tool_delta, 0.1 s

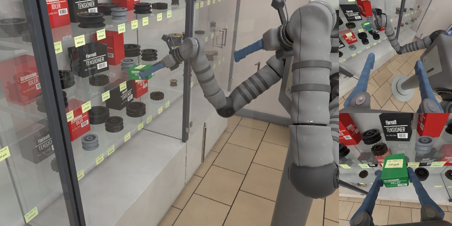R -102 452 1279, -81 52 26, 30 0 95, 69. L 272 252 868, -17 54 83, 98 1 19, 124. Camera 1583, 0 46 89, 100 -1 0

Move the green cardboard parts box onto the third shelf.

R508504506500501500491
